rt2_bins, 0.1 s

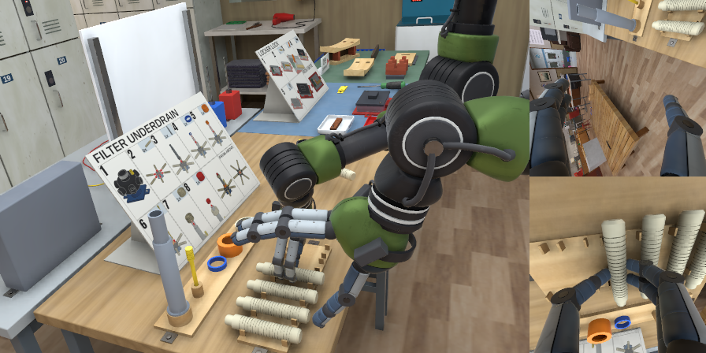R 411 -44 33, 13 14 -98, 16 98 16, 18, tips 0 -17 144, 12 18 147, -12 18 146. L 356 225 246, 83 1 -56, -56 0 -83, 126, tips 0 75 145, 12 -74 147, -12 -74 147. Base. Camera 257 630 590, 24 -86 -45, -97 -22 -10

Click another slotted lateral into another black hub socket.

0 128 120 134 133 129 132 248 128 127 129 128 128 128 128 128 128 128 128 128 128 128 128 0 128 128 128 128 128 128 128 128 128 128 128 128
